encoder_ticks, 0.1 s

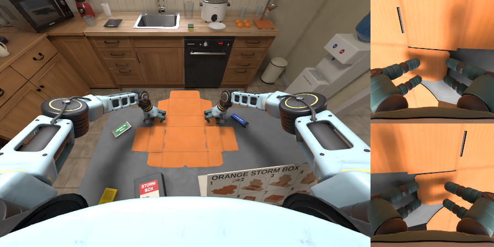R joints 78 22 -121 52 120 -49 -71, 561 -170 7, 0 23 -97, 0 97 23, 40, tips 19 -29 113, 19 27 112, -19 27 112, -19 -29 113. L joints 74 24 -114 52 -68 52 110, 560 172 6, 0 -23 -97, 0 97 -23, 40, tips 19 29 113, 19 -27 112, -19 -27 112, -19 29 113. Torso joints 835. Base. Head 0 57. Camera 125 0 661, 54 0 -84, 0 -100 0
2930,2300,667,2636,3413,1488,1235,40,19,-29,113,19,27,112,-19,27,112,-19,-29,113,2894,2323,754,2643,1275,2636,3305,40,19,29,113,19,-27,112,-19,-27,112,-19,29,113,835,0,0,2048,2048,2700

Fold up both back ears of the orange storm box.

2964,2322,665,2695,3400,1489,1266,39,19,-28,112,19,26,111,-19,26,111,-19,-28,112,2922,2344,755,2694,1273,2641,3330,38,19,28,113,19,-26,112,-19,-26,112,-19,28,113,835,0,0,2048,2047,2699
